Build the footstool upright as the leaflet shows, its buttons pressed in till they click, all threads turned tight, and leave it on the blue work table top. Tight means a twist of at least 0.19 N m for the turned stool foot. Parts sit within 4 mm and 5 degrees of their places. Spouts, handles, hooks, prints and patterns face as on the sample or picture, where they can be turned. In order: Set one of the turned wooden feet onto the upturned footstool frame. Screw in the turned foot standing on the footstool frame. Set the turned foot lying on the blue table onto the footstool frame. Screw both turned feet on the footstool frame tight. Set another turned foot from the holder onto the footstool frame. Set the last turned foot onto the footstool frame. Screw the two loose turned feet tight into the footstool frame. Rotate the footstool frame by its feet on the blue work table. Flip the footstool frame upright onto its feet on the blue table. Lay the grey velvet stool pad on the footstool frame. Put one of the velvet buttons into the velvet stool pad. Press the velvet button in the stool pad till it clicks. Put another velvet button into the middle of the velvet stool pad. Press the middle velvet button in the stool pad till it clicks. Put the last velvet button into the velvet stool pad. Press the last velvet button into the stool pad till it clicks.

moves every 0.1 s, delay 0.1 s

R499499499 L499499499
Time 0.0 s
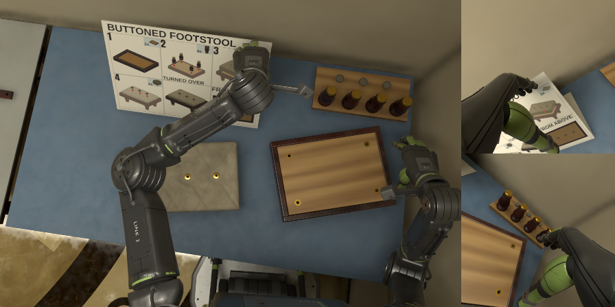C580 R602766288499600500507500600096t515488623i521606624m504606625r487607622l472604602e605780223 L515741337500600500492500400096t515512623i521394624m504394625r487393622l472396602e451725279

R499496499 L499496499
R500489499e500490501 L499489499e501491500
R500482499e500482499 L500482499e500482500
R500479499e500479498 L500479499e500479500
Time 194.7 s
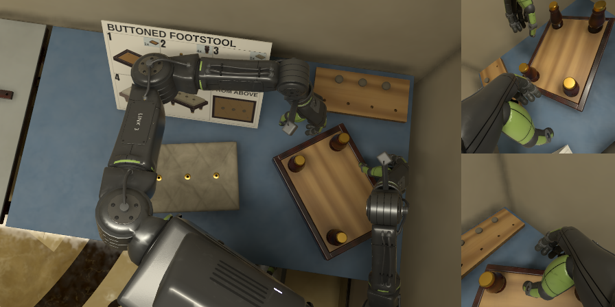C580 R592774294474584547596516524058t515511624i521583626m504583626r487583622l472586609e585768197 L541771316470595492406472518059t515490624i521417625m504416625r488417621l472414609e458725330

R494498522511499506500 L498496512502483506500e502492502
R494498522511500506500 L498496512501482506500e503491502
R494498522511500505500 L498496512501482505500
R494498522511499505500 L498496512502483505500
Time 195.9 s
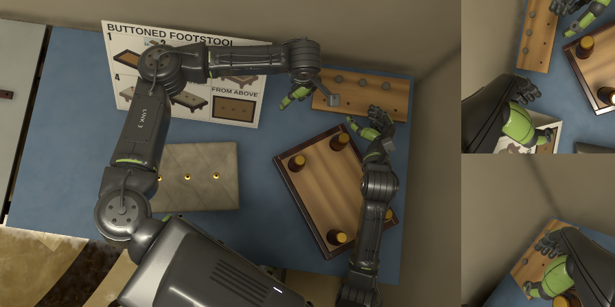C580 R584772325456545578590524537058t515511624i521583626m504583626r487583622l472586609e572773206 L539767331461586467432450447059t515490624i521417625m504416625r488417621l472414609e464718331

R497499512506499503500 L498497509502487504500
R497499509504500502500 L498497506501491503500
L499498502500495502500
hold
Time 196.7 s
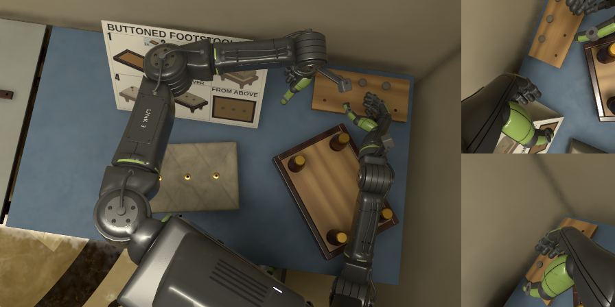C580 R582771331453533582588525541058t515511624i521583626m504583626r487583622l472586609e570774209 L538766335463584461448446433059t515490624i521417625m504416625r488417621l472414609e466717331

hold
hold
R500500498 L500499499
hold
R500499499
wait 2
Lt504497501i500496500
Lt530481499i501481497m500488502r499495501l500499500
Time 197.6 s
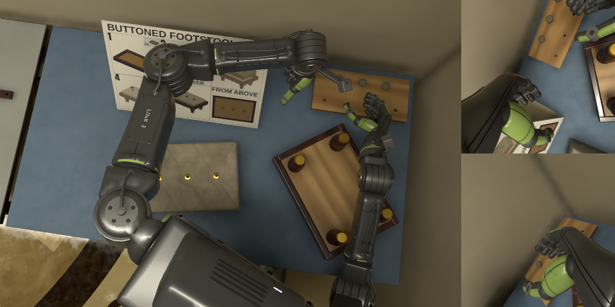C580 R583771331453534582588525541058t515511624i521583626m504583626r487583622l472586609e570774209 L538766335463584461448446433059t515490624i521417625m504416625r488417621l472414609e466717331

Lt551458487i503463489m500464499r499483500l497493498
Lt550437468i505454480m501443486r497460493l493482492
Lt520429455i504463479m501446476r496453484l490473485
Lt490442459r497464482l491474482
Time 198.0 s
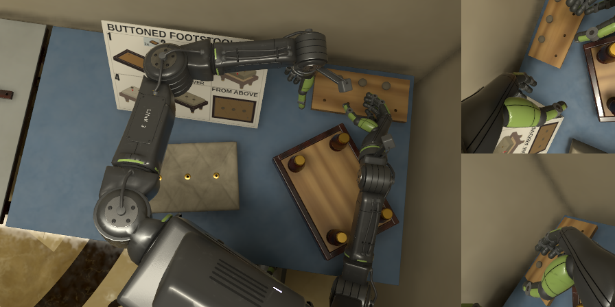C580 R582771331453534582588525541058t515511624i521583626m504583626r487583622l472586609e570774209 L538766335463584461448446433057t565454614i524382616m504382625r486398621l470407607e466717331

Lt484468478i501491492m500487489r498482487l494480483
Lt495490492i499500500m500498498
Lt498507506i494521517m499518513r500507505l499497497
Lt493522513i491555527m499572519r502544517l502520514
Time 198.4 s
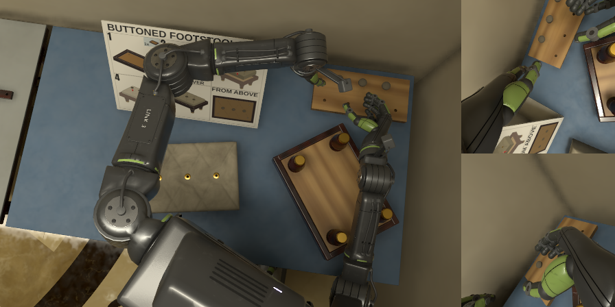C580 R582771331453534582588525541058t515511624i521583626m504583626r487583622l472586609e570774209 L538766335463584461448446433029t560398575i526361601m504349604r483361604l460378587e466717331

Lt480535512i492579521m501600486r505586498l510563513
Lt469544501i497569507m503583457r506586462l516579484
Lt472536494i501542497m503539454r505553451l513559461
Li501516497m501508477l510523461
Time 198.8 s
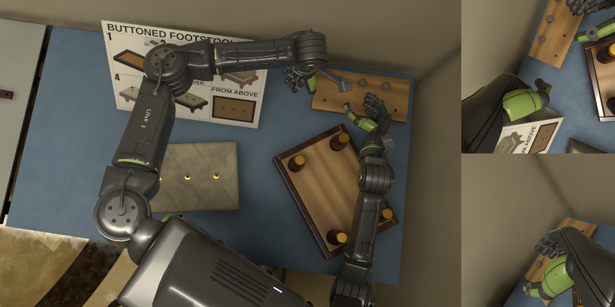C580 R582771331453534582588525541058t515511624i521583626m504583626r487583622l472586609e570774209 L538766335463584461448446433000t542431588i516435628m505448599r488445604l468439599e466717331

Li500505498m500501492l504503485
Lt496503498m500500497r500501494l501500494
Rt505502501i500504500m500501500 Lt498502497r500500495
Rt530518499i501519497m500511501r500505500l500501500 Lt499501498
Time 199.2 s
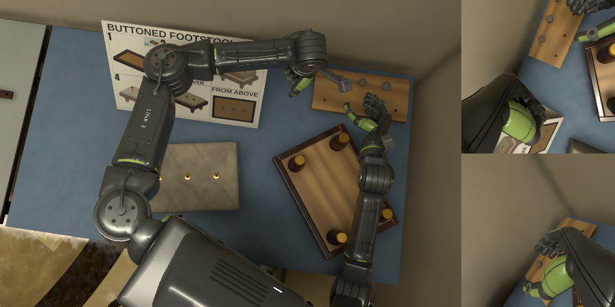C580 R582771331453534582588525541058t515511624i521583626m504583626r487583622l472586609e570774209 L538766335463584461448446433000t524455583i517452625m506456575r490460570l478462563e466717331

Rt551542486i503537489m500534499r499515500l497508497 Lt499500498i500498501
Rt550563468i505546480m500554488r497536494l493520491 Lt499499499i500498501
Rt520571455i504535481m500554478r496551480l490528484
Rt490557461i503524481m500536478r496543478l491526482 Lt498499500
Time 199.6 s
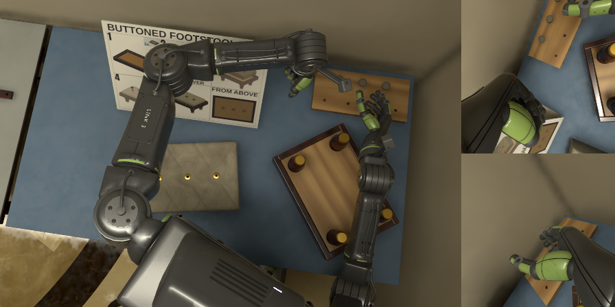C580 R582771331453534582588525541056t565547613i524618616m504616625r486600622l469594607e570774209 L538766335463584461448446433000t523457581i517453624m506456574r490460566l478461560e466717331

Rt487531477
Rt494509494i500503498m500504496 Lt499500500
Rt499494505i494478518m500479515r500493506l500500499
Rt493479513i491445530m500431520r502450521l502479513
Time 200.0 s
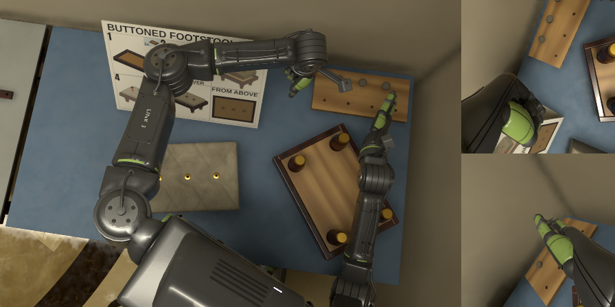C580 R583771331453534582588525541031t562601575i526642599m504652604r482643600l461620589e570774209 L538766335463584461448446433000t521456581i518452625m506456574r490460566l478461560e466717331

Rt481466512i492420523m501400489r506409500l510438510
Rt469457502i497432509m502418459r507411462l515424482
Rt469462493i499461499m501459455r505447450l512443460
Ri500486497l509479461
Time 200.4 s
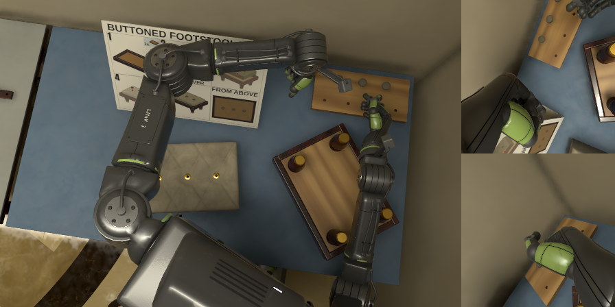C580 R582771331453534582588525541000t544570589i517566629m505553602r488554603l469560599e570774209 L538766335463584461448446433000t521456581i518452625m506456574r490460566l478461560e466717331

Rt491491496i500497499m501498493
Rt497497498i500496499m501500495r500500494
Rt498498499i500498499l501500498 B499500496
Ri500498499 B494499486
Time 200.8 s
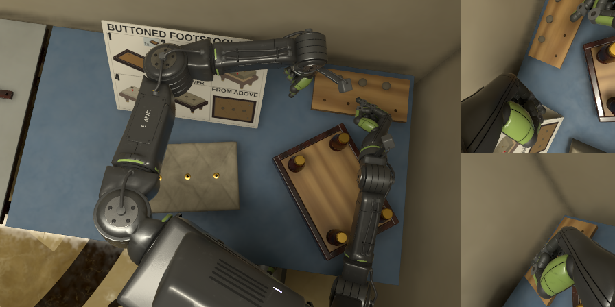C580 R582771331453534582588525541000t523546582i517550625m506543577r490540570l477539561e570774209 L538766335463584461448446433000t521456581i518452625m506456574r490460566l478461560e466717331

Rt498499499 B488499470
B482499455
B478499443
B474498434
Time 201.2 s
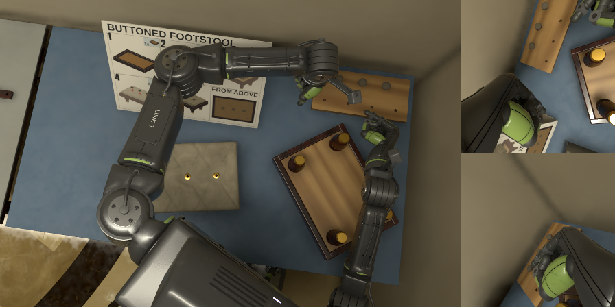C580 R589771320459534585591525534000t521544580i517548624m507544575r490540566l478539560e567774199 L545766328460584464443446438000t521456581i518452625m506456574r490460566l478461560e473717329

B472498430
B471499428
B473499431
B476499437
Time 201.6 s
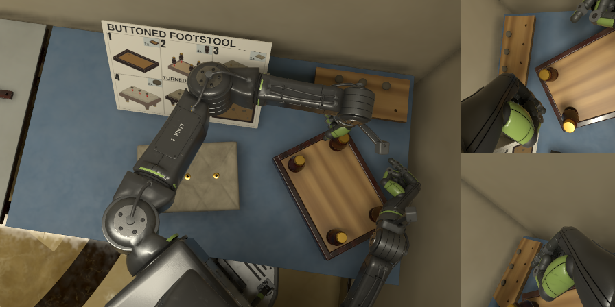C580 R602771287478533592596525514000t521544580i517548624m507544575r490540566l478539560e555774174 L560766303453584473432446451000t521456581i518452625m506456574r490460566l478461560e490717320

B480499447
B484499460
B490499476
B496500490
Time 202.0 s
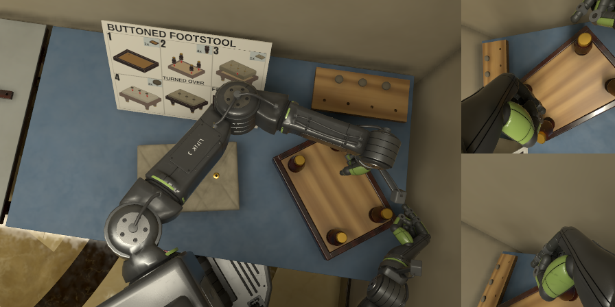C580 R607771260493533594597525499000t521544580i517548624m507544575r490540566l478539560e543774156 L569766283450584481425446462000t521456581i518452625m506456574r490460566l478461560e503717311

hold
hold
hold
hold
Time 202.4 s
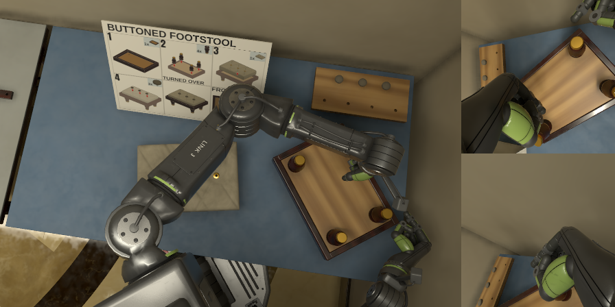C580 R608772258494534594597525497000t521544580i517548624m507544575r490540566l478539560e541774155 L570766282449584482424446464000t521456581i518452625m506456574r490460566l478461560e504717310

hold
hold
hold
hold
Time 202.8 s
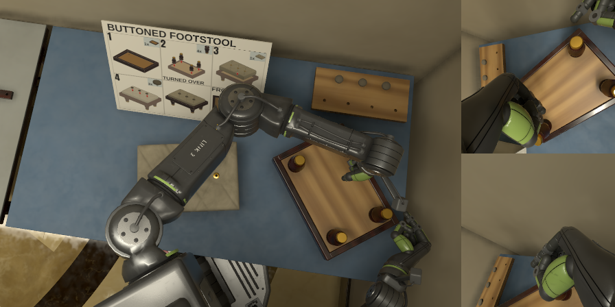C580 R607771258494533594597525497000t521544580i517548624m507544575r490540566l478539560e541774155 L569766281449584482424446464000t521456581i518452625m506456574r490460566l478461560e503717310

hold
R498500497499500501500 L497501504499496500500
R497501495497500502500 L495504509498491500500
R496503493495501504500 L493507515497486501500
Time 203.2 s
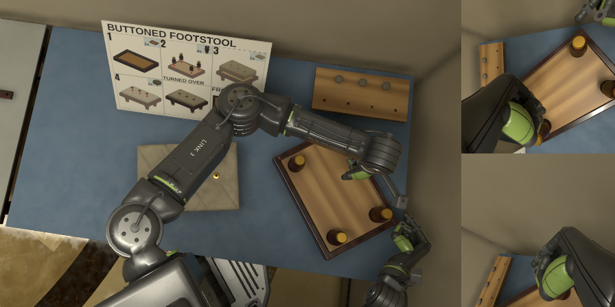C580 R607772257494535594597526497000t521544580i517548624m507544575r490540566l478539560e541774154 L569766283450584479426446461000t521456581i518452625m506456574r490460566l478461560e503717310

R496504492494501505500 L492508518496483501500
R495506491493500505500 L491510519495481501500
R495506490492500505500 L491510519495481500500
R495506489492501506500 L491509519495482500500
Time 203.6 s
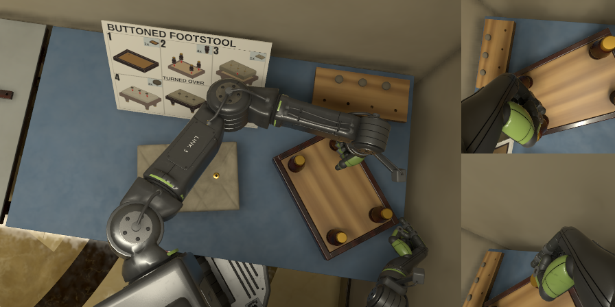C580 R605775254492543590594532493000t521544580i517548624m507544575r490540566l478539560e542773154 L566770290457581461438442447000t521456581i518452625m506456574r490460566l478461560e497720313

R495506488492501506500 L491509519496482501500
R495506488492500506500 L490510519496481501500
R495506489491500507500 L490509518496481501500
R495506489491501507500 L490509518495482501500
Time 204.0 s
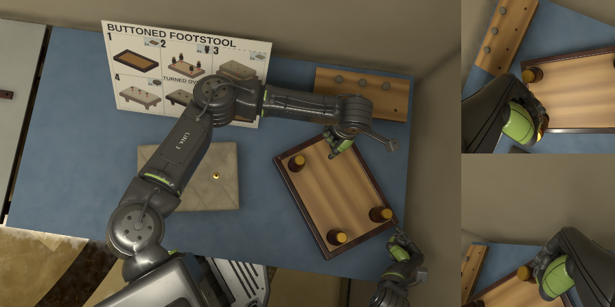C580 R603778249488552584591539488000t521544580i517548624m507544575r490540566l478539560e544773152 L563775297469578445455437437000t521456581i518452625m506456574r490460566l478461560e490723317

R495507489492501506500 L491510518495482501500
R495507489492500506500 L491510518496482501500
R495506489492500506500 L490509518496481500500e485502506
R495506488492501506500 L490509518496481500500
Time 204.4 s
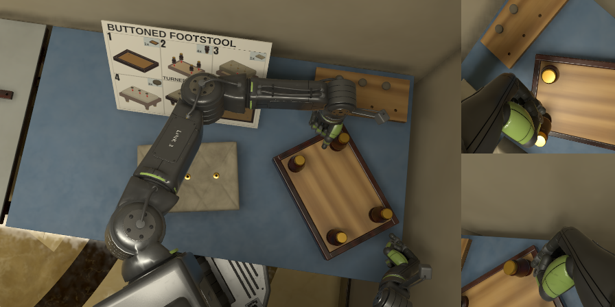C580 R601782244483561577587546482000t521544580i517548624m507544575r490540566l478539560e546772153 L560779305484573433474432432000t521456581i518452625m506456574r490460566l478461560e484726319

R495507489492501506500 L490509517495482501500
R495507489491500507500 L490510517495482501500
R496507489491500507500 L491509517496481501500
R496507489492501506500 L490510517496481501500
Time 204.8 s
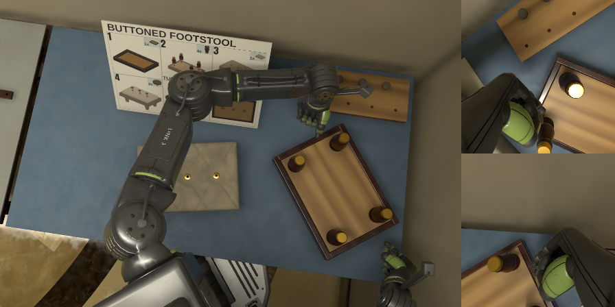C580 R599785239478568569582552475000t521544580i517548624m507544575r490540566l478539560e548770153 L556784313503568426494427432000t521456581i518452625m506456574r490460566l478461560e477727321

R496507489493501506500 L490509517496482500500
R496505490493500505500 L490509516496482501500
R497504492494500504500 L491508515496483501500
R497503494496500503500 L493506512496486500500
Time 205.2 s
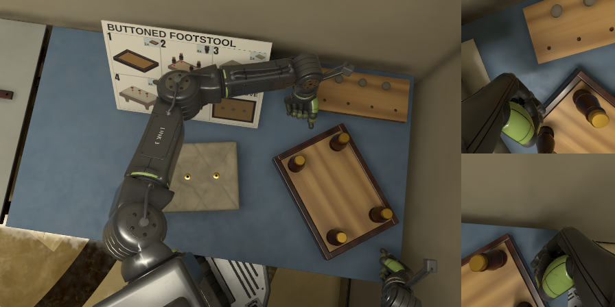C580 R597788235473574562577555469000t521544580i517548624m507544575r490540566l478539560e550769154 L553788320523563426513423438000t521456581i518452625m506456574r490460566l478461560e471729322

R498502495497500503500 L494505508498490500500
R499501497 L497502503499495500500
hold
hold
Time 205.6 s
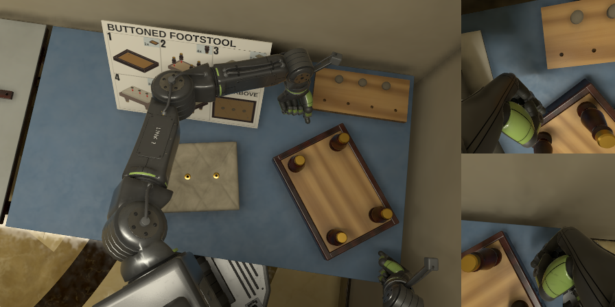C580 R596790234470575559576556467000t521544580i517548624m507544575r490540566l478539560e551769154 L552790324532560427520420443000t521456581i518452625m506456574r490460566l478461560e467730322

hold
hold
hold
L500498498
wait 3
R498511501e499501498 L502510496
R497523504 L503522493
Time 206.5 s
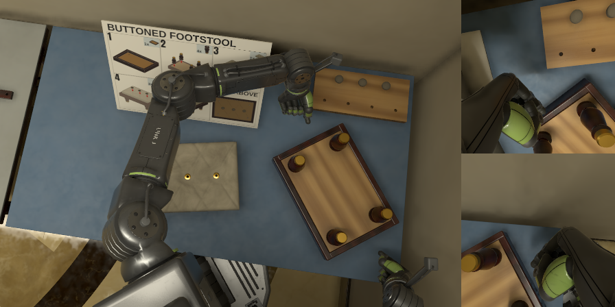C580 R596790234470575559576556467000t521544580i517548624m507544575r490540566l478539560e551769154 L552790324532560427520420443000t521456581i518452625m506456574r490460566l478461560e468730322

R497530506500501500500 L504530490500499500500
R497528507 L505529491
R496524507 L504525490
R496517507 L504517490
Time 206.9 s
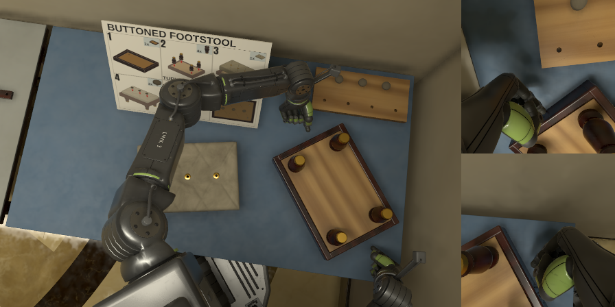C580 R595803237471575559575556466000t521544580i517548624m507544575r490540566l478539560e548771155 L554803320532560427520420443000t521456581i518452625m506456574r490460566l478461560e471735319

R496509507 L503509490
R495505507 L503504491e506500499
R495502507 L504501491
R496499507 L504499492
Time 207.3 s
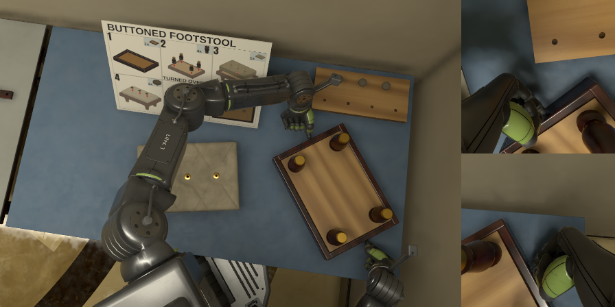C580 R593807241471575559575556466000t521544580i517548624m507544575r490540566l478539560e546772157 L556807316532560427521420443000t521456581i518452625m506456574r490460566l478461560e472738317

Ri499503501 L502499493
R498499503i499503501 L502499494
Ri501497499 Li500502499
Ri501495499
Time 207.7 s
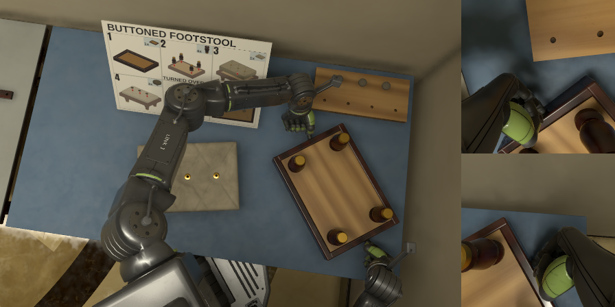C580 R593807242471575559575556465000t521544580i516552626m507544575r490540566l478539560e545772158 L556807316533561428521421443000t521456581i517451625m506456574r490460566l478461560e473737317

Ri501494498
R496499505i501494498 L503499492i499500500
R495499507i501493498 L504499489i499499500
R493499510i502491497 L505499487i499500500
